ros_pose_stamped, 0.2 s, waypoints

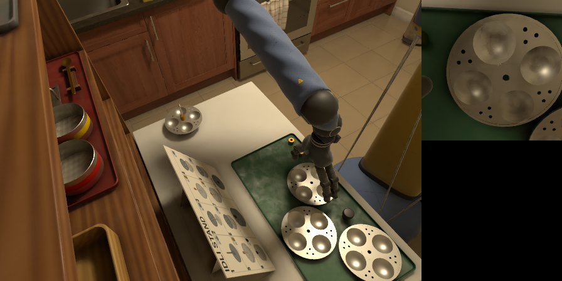R 522 -176 64, 0 0 -100, 26 96 0, 152, tips 0 -81 176, 15 107 168, -15 108 168. Camera 1028 28 912, -33 -52 -79, -76 64 -11
pose: {position: {x: 0.5224, y: -0.1764, z: 0.0642}, orientation: {x: 0.133, y: 0.991, z: 0.001, w: 0.002}}
gripper: {position: 0.1523}
thumb: {thumb_x: 0.0000, thumb_y: -0.0815, thumb_z: 0.1761}
index: {index_x: 0.0152, index_y: 0.1069, index_z: 0.1680}
middle: {middle_x: -0.0152, middle_y: 0.1078, middle_z: 0.1675}

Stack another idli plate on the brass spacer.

pose: {position: {x: 0.5224, y: -0.1761, z: 0.0642}, orientation: {x: 0.133, y: 0.991, z: 0.001, w: 0.002}}
thumb: {thumb_x: 0.0000, thumb_y: -0.0816, thumb_z: 0.1764}
index: {index_x: 0.0152, index_y: 0.1130, index_z: 0.1650}
middle: {middle_x: -0.0152, middle_y: 0.1135, middle_z: 0.1647}
